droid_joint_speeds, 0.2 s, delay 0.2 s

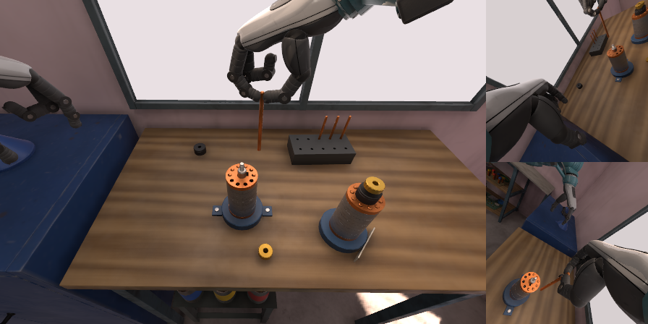R joints 134 35 -93 105 119 -55 -1, 457 -18 1111, 4 8 -100, 31 95 9, 0, tips 17 37 106, 19 53 108, 6 45 63. L joints 149 81 -104 127 104 -76 19, 419 288 1078, 0 0 -100, -87 50 0, 48, tips 15 -3 124, 15 -90 125, 6 -44 74. Torso joints 213. Base. Head 1 46. Camera 189 1 1267, 69 1 -72, 2 -100 0

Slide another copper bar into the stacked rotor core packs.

[-0.07, -0.08, -0.13, 0.21, -0.29, 0.25, 0.29, 1.00, 0.000, 0.000, 0.000, 0.000, 0.000, 0.000, 0.000, 0.000, 0.000, 0.00, 0.00, 0.00, 0.00, 0.00, 0.00, 0.00, 0.49, 0.000, 0.000, 0.000, 0.000, 0.000, 0.000, 0.000, 0.000, 0.000, 0.000, 0.000, 0.000, 0.00, 0.00, 0.00]
